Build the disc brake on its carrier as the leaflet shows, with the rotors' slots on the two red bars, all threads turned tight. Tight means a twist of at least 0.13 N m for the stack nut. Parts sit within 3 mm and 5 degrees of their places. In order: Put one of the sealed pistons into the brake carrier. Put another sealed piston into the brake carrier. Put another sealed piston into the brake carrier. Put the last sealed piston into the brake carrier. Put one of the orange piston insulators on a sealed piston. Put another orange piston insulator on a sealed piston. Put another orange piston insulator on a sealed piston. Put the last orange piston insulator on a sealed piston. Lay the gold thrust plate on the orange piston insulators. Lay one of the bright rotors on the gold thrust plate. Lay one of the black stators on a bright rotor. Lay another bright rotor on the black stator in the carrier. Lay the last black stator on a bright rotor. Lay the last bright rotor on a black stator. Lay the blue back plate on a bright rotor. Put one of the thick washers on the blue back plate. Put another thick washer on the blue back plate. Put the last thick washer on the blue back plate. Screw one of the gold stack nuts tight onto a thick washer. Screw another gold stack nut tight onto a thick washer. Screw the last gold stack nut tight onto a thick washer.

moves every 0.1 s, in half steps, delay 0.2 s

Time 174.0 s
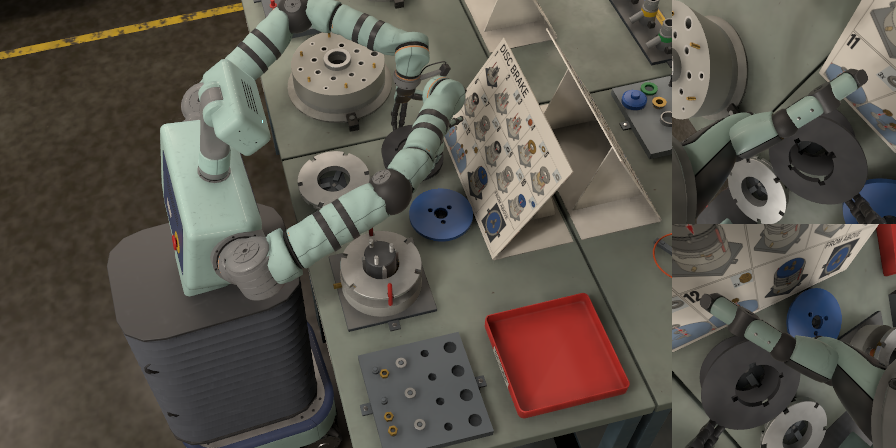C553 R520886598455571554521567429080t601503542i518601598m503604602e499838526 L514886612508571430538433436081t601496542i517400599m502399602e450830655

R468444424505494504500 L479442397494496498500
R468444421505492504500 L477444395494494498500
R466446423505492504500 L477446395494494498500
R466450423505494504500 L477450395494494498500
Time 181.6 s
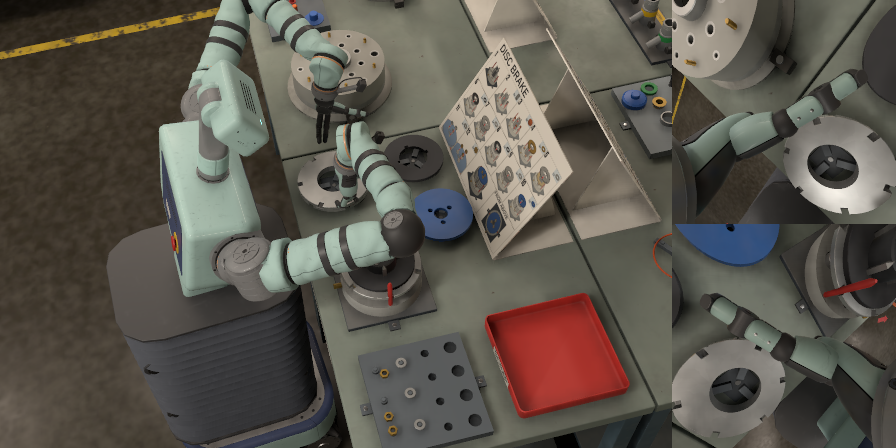C553 R473891576464569563507569428067t601503542i518583606m503584608e504833497 L465890610496569428525431432067t601496542i517417606m503417607e419831675

R498498499
hold
Li500496499m500497499
Li501493498m500492498
Li501493498
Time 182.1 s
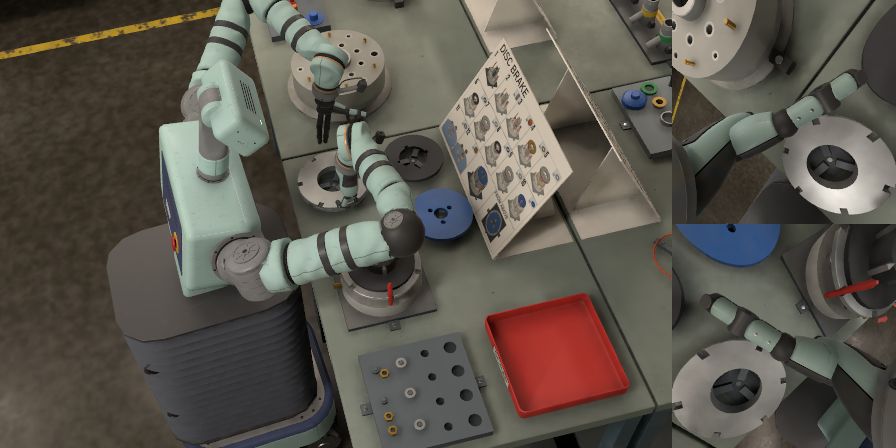C553 R473891576464569563507569428067t601503542i518583606m503584608e504833497 L465891610496569428525431432067t601496542i517417606m503417607e419831674

Lm501494498
Lm501497499
Li500498499
hold
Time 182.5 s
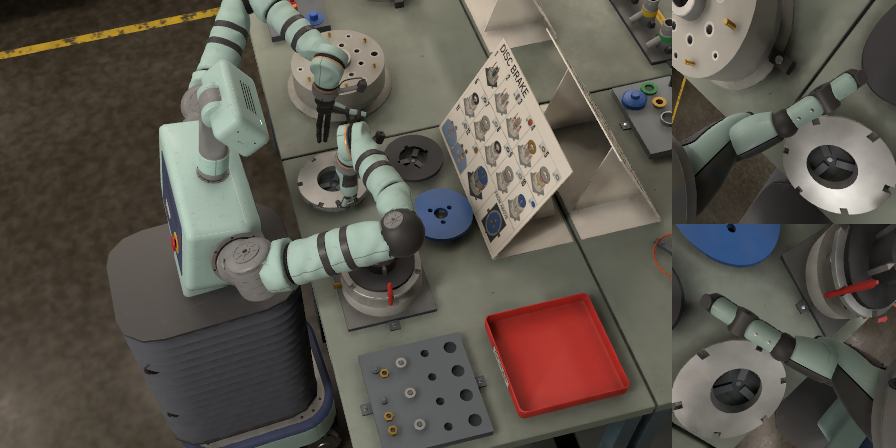C553 R473891576464569563507569428067t601503542i518583606m503584608e504833497 L465890610496569428525431432075t601496542i518410604m503408605e419831674

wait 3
Ri500506499m500506498
Ri500507498m500508497
Ri500507498
hold
hold
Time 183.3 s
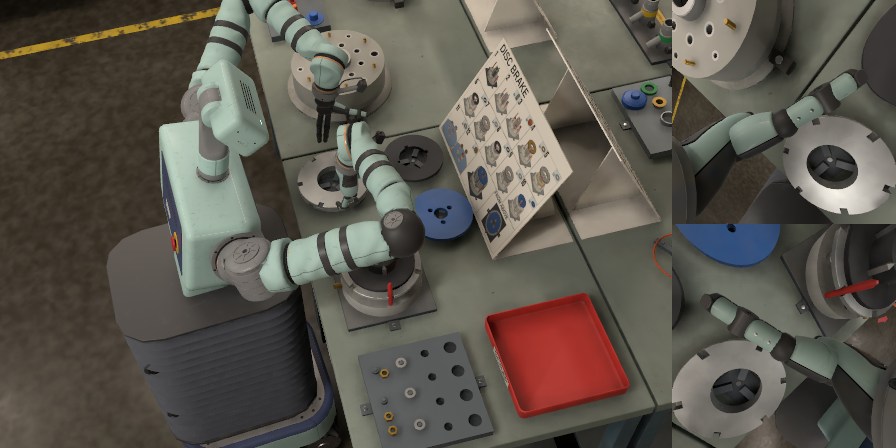C553 R473891576464569563507569428072t601503542i518588605m503589607e504833497 L465890610496569428525431432075t601496542i518411604m504408605e419831674

hold
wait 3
R499508502 L501508496
R497522503 L501522493500502500500
R499530504 L501532490
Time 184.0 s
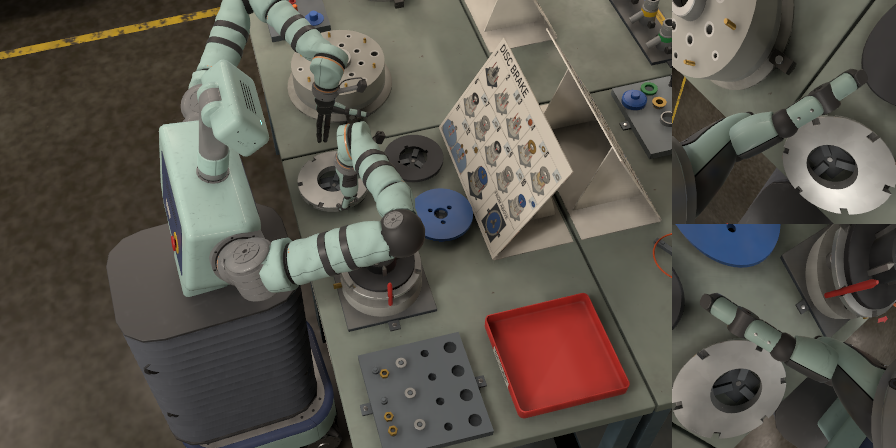C553 R473891576465569563508569428076t601503542i518591603m503592605e504833497 L465891610496569428525431432075t601496542i518411604m504408605e419831674

R499532504 L501532490
R498520506 L501520490e518506494
R496508507 L501506487e515500495
R492500512 L502498483e518496492
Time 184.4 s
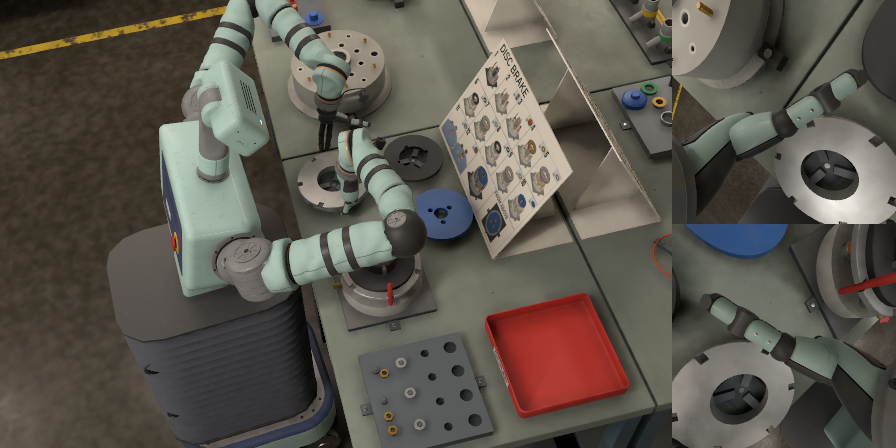C553 R473898578464569563507569428075t601503542i518591603m503592605e505836499 L466898609495569428525431432075t601496542i518410604m504408605e422834674

R493496518 L503496479i500498499e522498490
R493494520m501499500 L503496476i501499500
R493494523i499494502m501495501 L504496474i501503501m499504502
R493496520i499487505m502488503 L504496474i502508504m499511504
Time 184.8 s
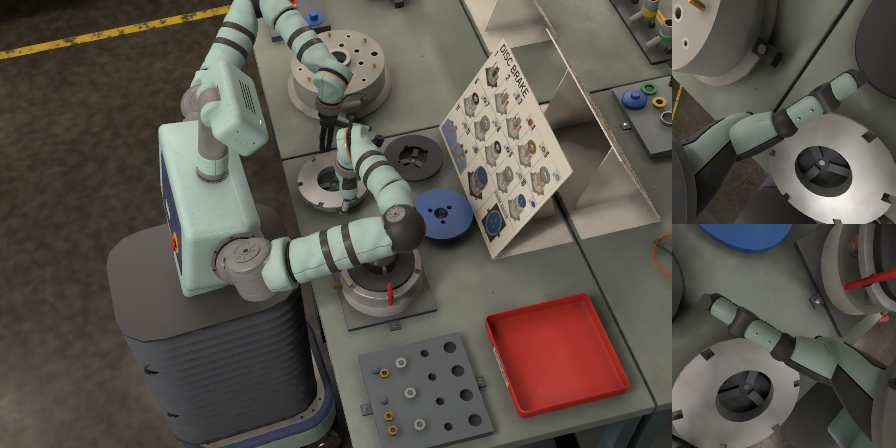C553 R472898581465570562508568427080t601503542i518596601m503597603e505837502 L467898606495570429525432431080t601496542i518404601m504403603e425833673

R494496519i499484507m502484505 L503498479m499515505
R494498516 L502500483
L500500484
hold
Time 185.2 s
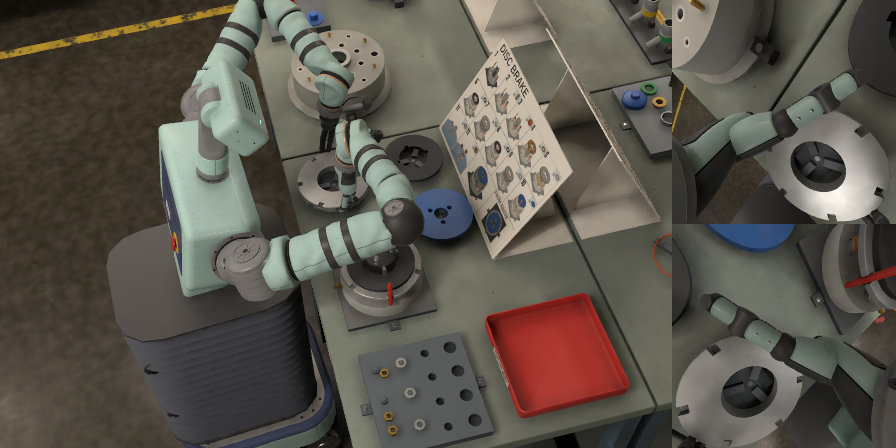C553 R472898583465571560508567426080t601503542i518602598m503603601e504836506 L467897604495571430525433430081t601496542i518397597m503396601e428832671

hold
R494496513 L500498484
R494492513 L500494484
R494484513 L500486484
R494472513 L499474483i501514507
